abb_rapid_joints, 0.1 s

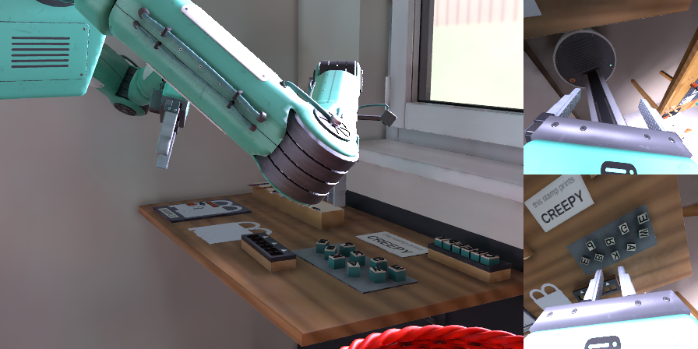R joints 34 39 -44 107 -128 103 70, 527 -241 131, 0 1 -100, -40 -92 -1, 29. L joints 54 17 -80 123 81 -90 74, 275 -56 208, -39 -21 -89, -38 -85 37, 110. Torso joints 726. Camera -212 -1104 393, 55 82 -19, 83 -56 -1
T_ROB_R: MoveAbsJ [34.1,39.3,-44.2,107.4,-128.1,102.5,69.9], vmax, fine, tool0;
T_ROB_R: g_MoveTo 28.8;
T_ROB_L: MoveAbsJ [54.2,16.6,-79.8,122.5,80.5,-89.8,74.1], vmax, fine, tool0;
T_ROB_L: g_MoveTo 110.0;
Set_torso [725.6];

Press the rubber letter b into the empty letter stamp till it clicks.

T_ROB_R: MoveAbsJ [31.7,34.8,-43.4,103.2,-133.1,100.9,83.7], vmax, fine, tool0;
